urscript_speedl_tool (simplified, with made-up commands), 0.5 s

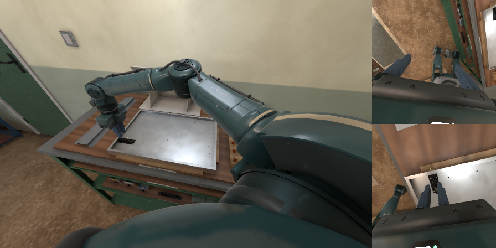R -290 399 388, 0 100 -1, 20 1 98, 17. L -385 110 -4, 0 100 0, 78 0 63, 110. Base. Head -39 42. Camera 482, 0 67 74, 100 0 0

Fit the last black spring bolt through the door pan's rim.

right: speedl(in_tool([-0.146, 0.083, -0.018, -0.01, 0.01, -0.11]), a=5)
right: rq_move(216)
left: speedl(in_tool([0.000, 0.000, 0.000, 0.00, 0.00, 0.00]), a=5)
left: rq_move(0)
set_base([0.000, 0.000, 0.000])
set_head([0.00, 0.00])
